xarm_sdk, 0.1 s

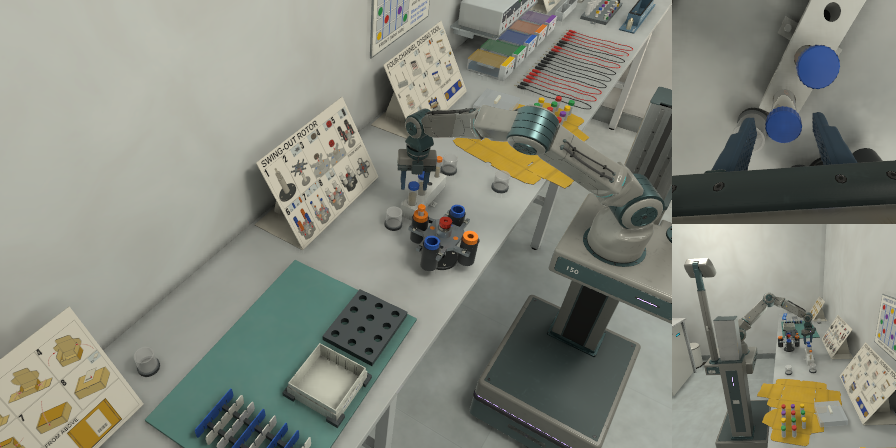R 173 -573 922, 0 -1 -100, -53 85 -1, 55. Base. Camera 1440 39 2083, -59 -42 -69, -57 82 -1
arm.set_servo_cartesian([172.6, -572.9, 921.8, -179.7, -0.5, -148.0])
arm.set_gripper_position(425)
base.move(0.0, 0.0, 0.0)

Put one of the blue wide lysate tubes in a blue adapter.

arm.set_servo_cartesian([172.6, -573.0, 916.6, -179.6, -0.5, -148.0])
